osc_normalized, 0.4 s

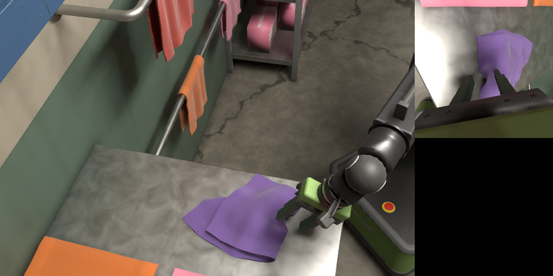R 785 199 930, 35 -35 -87, 61 -62 49, 49. Camera 1143 637 1914, -24 -59 -77, -87 48 -9

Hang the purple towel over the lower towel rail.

[-0.010, 0.008, 0.180, -0.205, -0.213, 0.002, 0.11]
